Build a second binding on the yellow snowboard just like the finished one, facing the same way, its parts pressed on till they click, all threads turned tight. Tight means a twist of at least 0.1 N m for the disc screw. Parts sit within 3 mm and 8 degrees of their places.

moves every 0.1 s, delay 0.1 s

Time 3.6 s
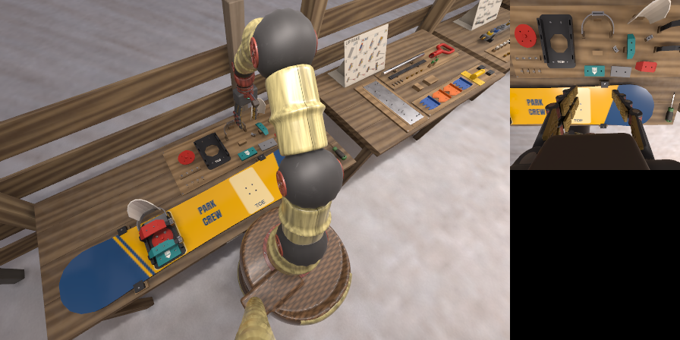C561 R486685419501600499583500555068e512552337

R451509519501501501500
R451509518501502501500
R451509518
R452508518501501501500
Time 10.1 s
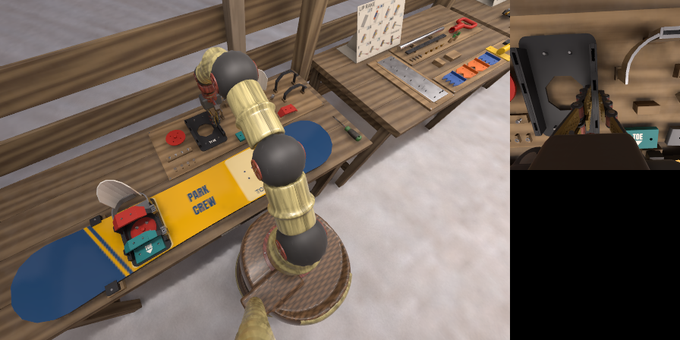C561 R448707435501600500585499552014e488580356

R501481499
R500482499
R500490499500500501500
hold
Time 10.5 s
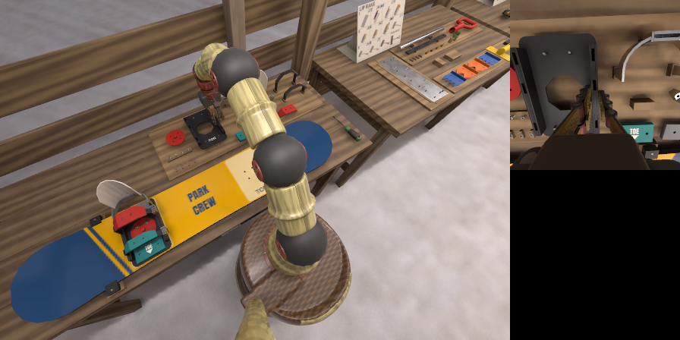C561 R448702434501600500585499552013e489577354

hold
hold
hold
R501497498
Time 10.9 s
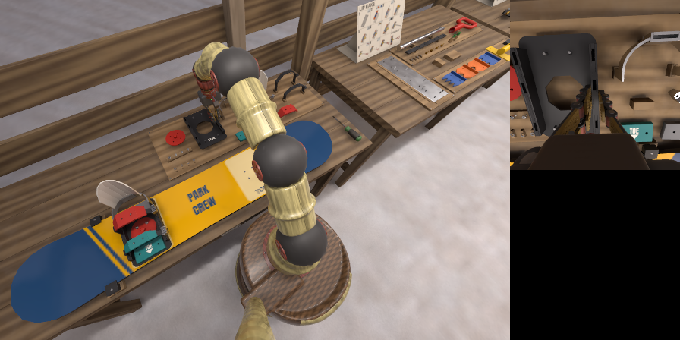C561 R448702435501600500585499552013e489577354

R501496498
R501496498
hold
hold
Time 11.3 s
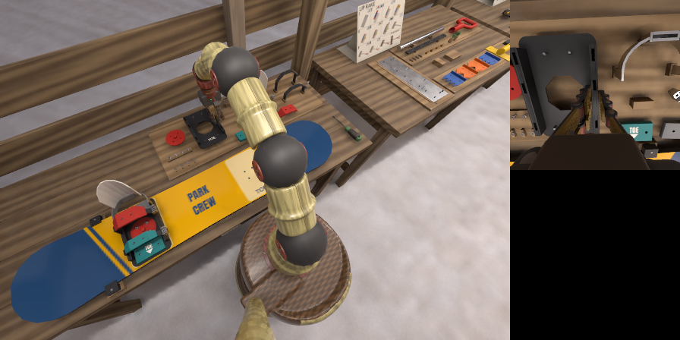C561 R448701434501600500585499552013e489576354

hold
R505490494
R512484487
R523485475
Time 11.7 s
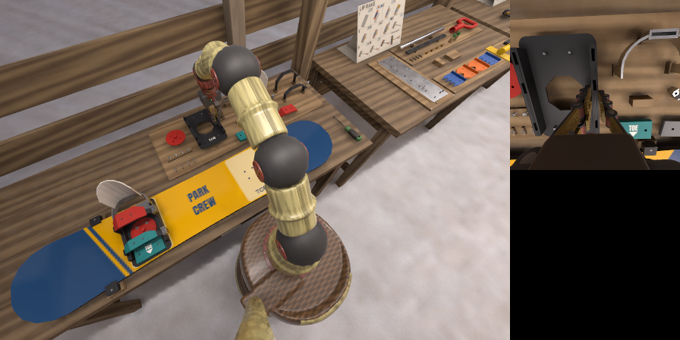C561 R449700432501600501585499552013e490575352

R532493465499500501500
R537497460
R537497460
R537497460
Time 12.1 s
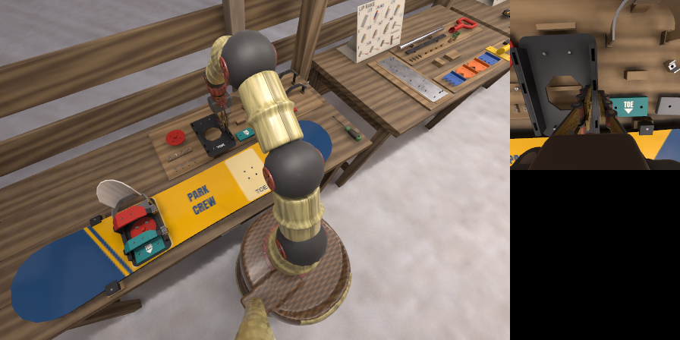C561 R461697421499600501585500552013e497563344

R537497459
R537497459
R537496459
R537496459
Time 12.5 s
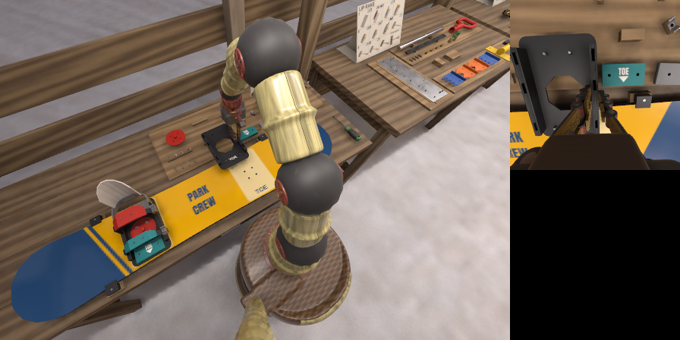C561 R478697402499600501585500552013e505553334

R537497459
R537497459
R537497459
R537497460
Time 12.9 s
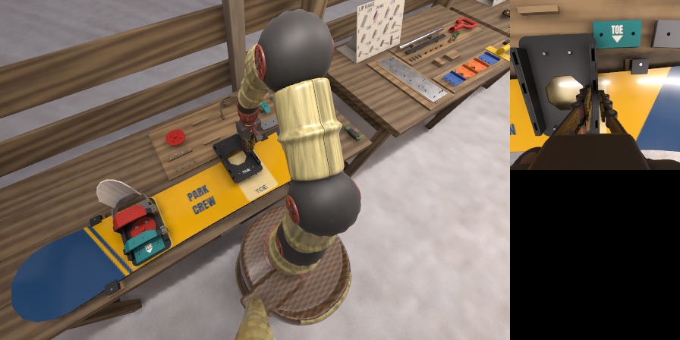C561 R494696384499600501585500552013e514546322

R535498462
R526503471
R516508482
R507506492
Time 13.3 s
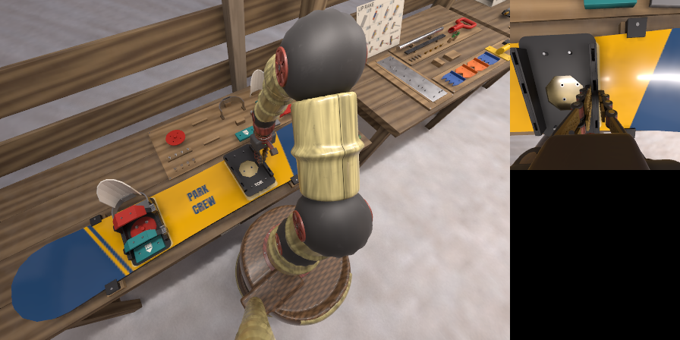C561 R507697371499600500585500552013e520542313

R502501498500500500500
hold
hold
R500503500
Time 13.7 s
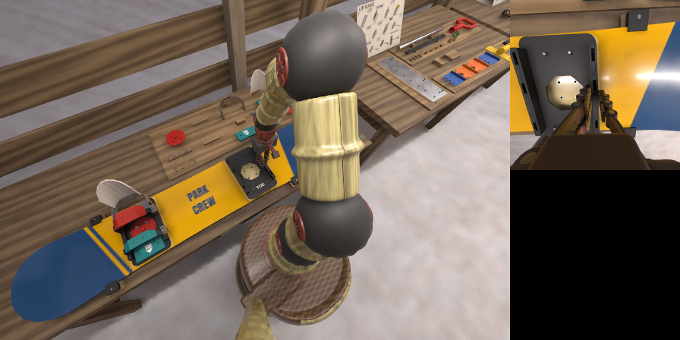C561 R508699369500600500585500552013e521542313

R500509501
R500509501500500500500
R500505501
R500501499
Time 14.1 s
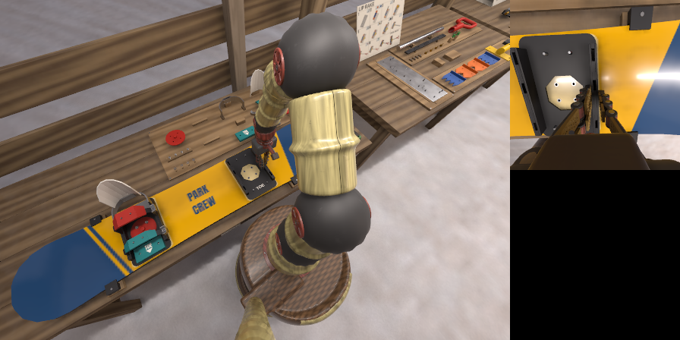C561 R508703370500600501585499552013e520544316

hold
hold
R500499499500500500511
hold
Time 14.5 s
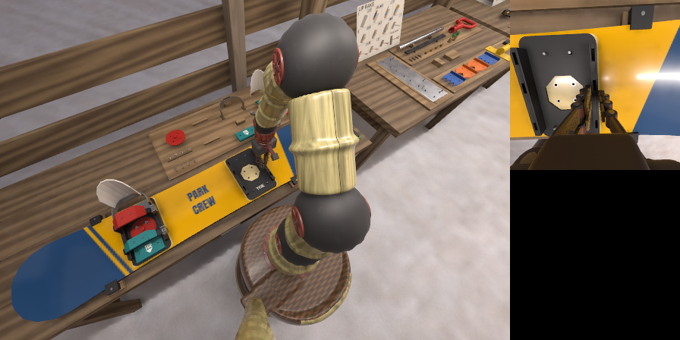C561 R508703370500600501585499552013e520544317

hold
hold
hold
hold
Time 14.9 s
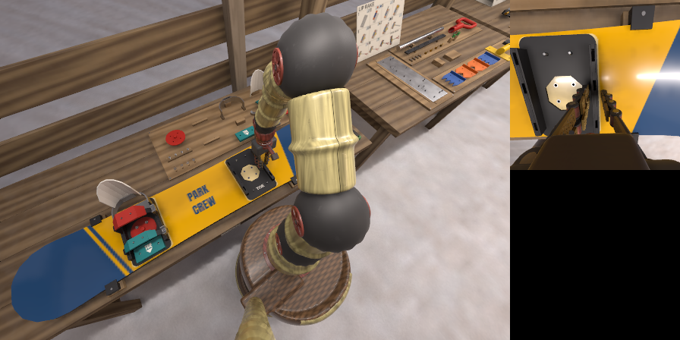C561 R508703370500600500585499552025e519544317

R501497499
R501493499
R500488499
R500485499
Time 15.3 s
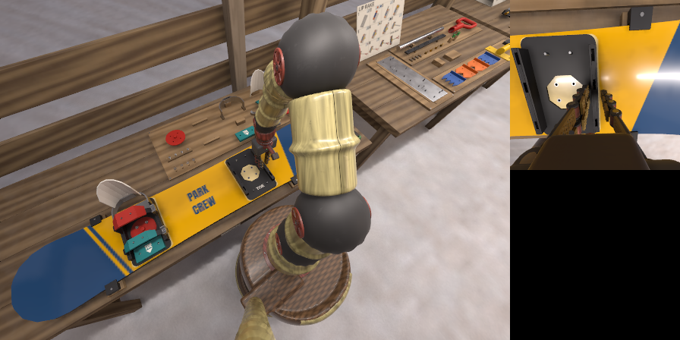C561 R508702370500600501585499552025e520544316

R500486499
R501491499
hold
hold
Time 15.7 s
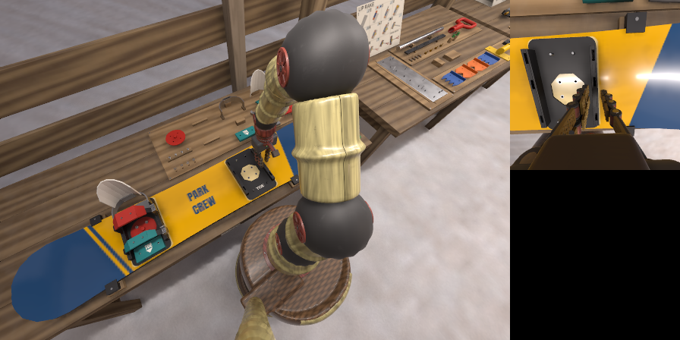C561 R508697370500600501585499552025e521541312

hold
R500498499
R500498499
R497495501501500500508
R490488503
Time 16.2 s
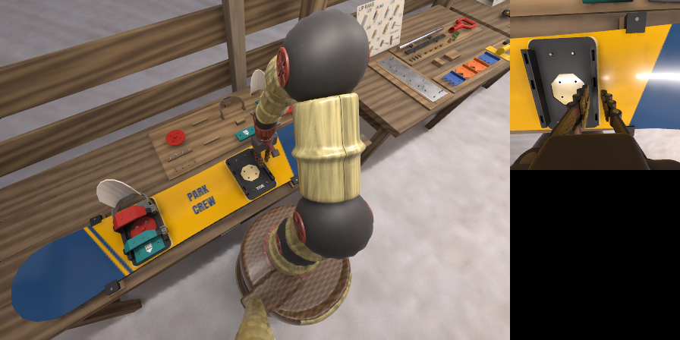C561 R508697370500600500585499552025e521541312

R478487508
R463493514
R452500518
R448502520
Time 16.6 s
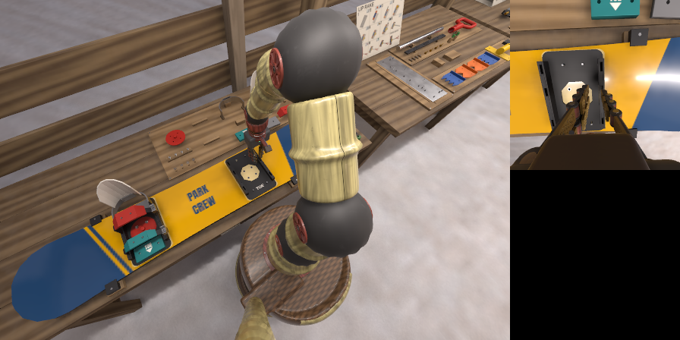C561 R498694374501600501585499552027e517541313

R448501519
R449500518
R450500519500499502500
R450500519
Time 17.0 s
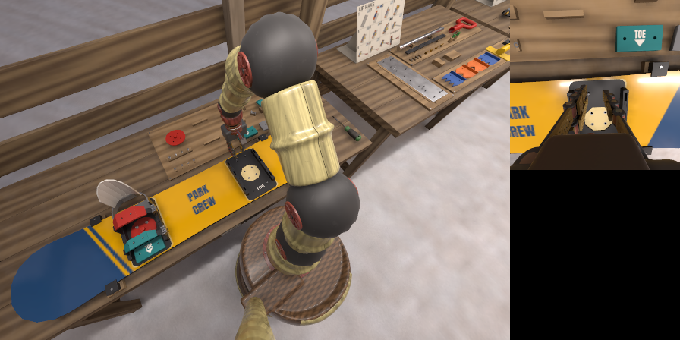C561 R476695382502600501585498552033e506546320

R449500520
R449501520500500501500
R449501520
R449501519
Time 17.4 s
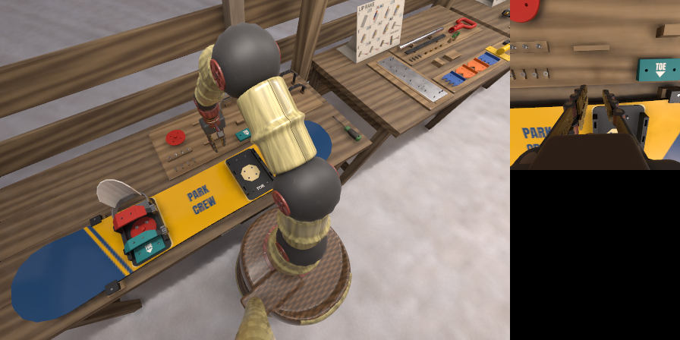C561 R457696390501600501585499553033e495553327

R449500519
R450500519
R450500520
R450501520
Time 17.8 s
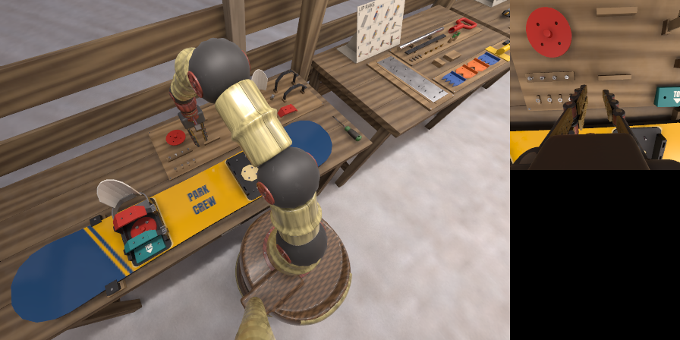C561 R432697399501600500585499553033e483562334

R450501520500499501500
R450500520
R454500519
R460500516
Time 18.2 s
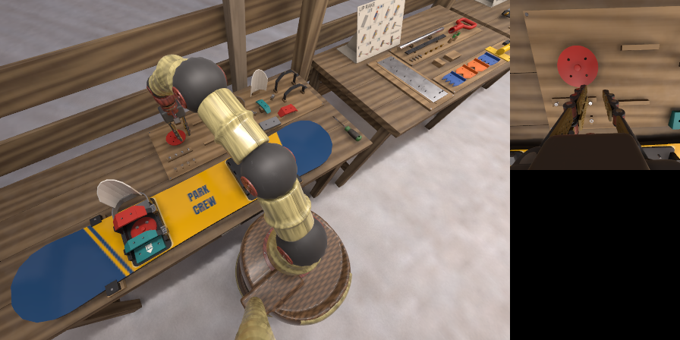C561 R410698408501600500584499554033e471575340

R472499511
R488498505
hold
hold
